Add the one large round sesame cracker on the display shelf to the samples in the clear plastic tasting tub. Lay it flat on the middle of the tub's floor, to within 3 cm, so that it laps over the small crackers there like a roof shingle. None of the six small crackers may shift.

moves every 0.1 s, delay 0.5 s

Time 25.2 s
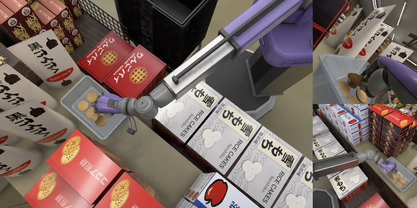C572 R439722317451587510415450518005t514536621i524557621m506557623r492529565l483531556e508688325

R504505500498500493500t500488501i500516502m500513500l500500509
R503506500499500493500t501487501i499516501m500513500r500501504l500501510
R502506501499500493500t501488500i499514500m500512500r500501503
R502506501498500493500t500488500i500513500m500511500r500501503l499501504
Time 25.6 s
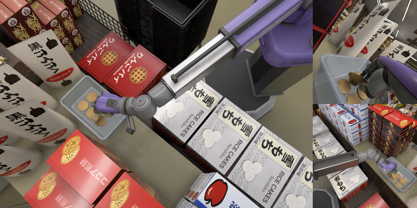C572 R440723316459591509411458519008t514535621i524558621m506559623r492529565l483531556e507685325

R502506501498500494500t500488500i500511500m500511500r499501503
R501505501499500495500t500488500i500511499m500511500r499501503l500501502
R501504500499500495500t500489500i500511498m500511500l501501502
R502503500499500495500t500489500i500511497m500511500r500500502
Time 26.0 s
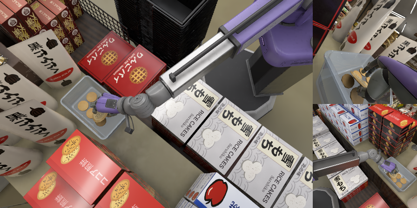C572 R442726316468595507407468519040t515521622i524577623m506575623r492530572l482531565e505684326

R504501500t500489500i500510497m500511500
R506499500t500489500m500511500l500500501
R508498500
R507497500l500500501
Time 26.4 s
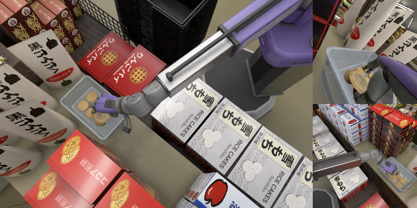C572 R442729316476597505405476520069t515506622i524592622m506589623r491531576l481532568e502683326

R504492500
R501486500
R498479501
R497474502
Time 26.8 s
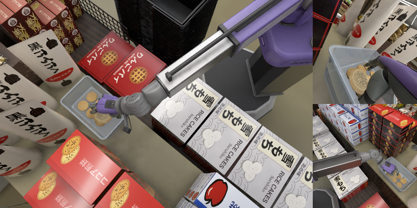C572 R444730315480598504404479520093t515492622i524603619m506603623r491531578l482533569e502683326

R497473502500500501500
R498474502500500502500
R498467503501500503500
R499458505501500505500
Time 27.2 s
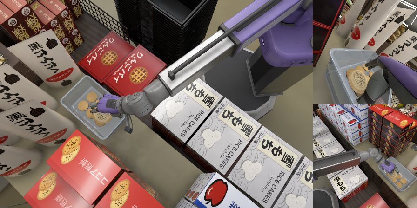C572 R445726315480598504404479520093t515490622i524603619m506605623r491531578l482532570e503680326

R506455512501498509500
R514459521501496513500
R522467530502494516500
R526477534502493517500
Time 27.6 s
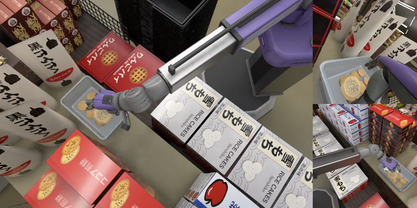C572 R444717316479598504405478520093t515490622i524603619m506605623r491531578l482532570e503672326

R529483537502493518500
R529485538502493518500
R528486536501494517500
R525487533501494516500
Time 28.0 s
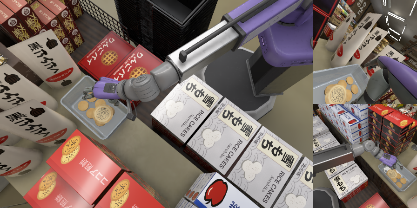C572 R446698322464593505408464516093t515490622i524604619m506605623r491531578l482532570e509661331

R520490525501495512500
R513494517501497508500
R506497508
R502499504
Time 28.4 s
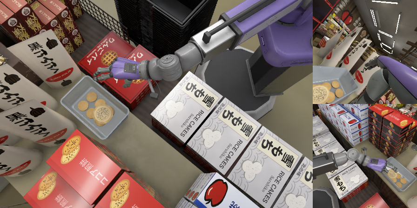C572 R456691335444583503417444507093t515490622i524604619m506605623r491531578l482532570e528664349

hold
hold
hold
hold
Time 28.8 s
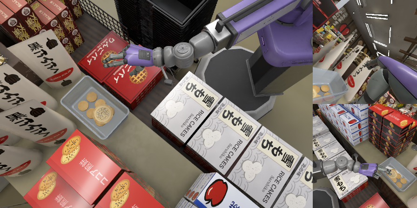C572 R464686345430571500429430500093t515490622i524604619m506605623r491531578l482532570e540668362

hold
hold
hold
R501499501
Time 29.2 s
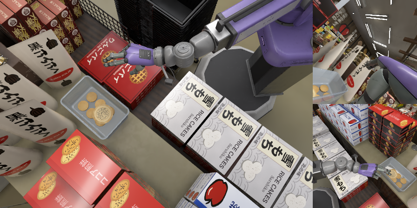C572 R464686346430571500429430500093t515490622i524604619m506605623r491531578l482532570e540668362

hold
hold
hold
hold
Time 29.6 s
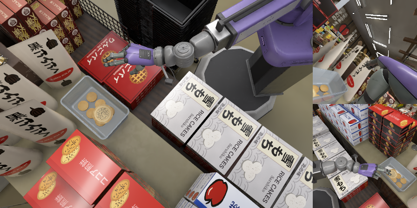C572 R464686346430571500429430500093t515490622i524604619m506605623r491531578l482532570e540668362

done
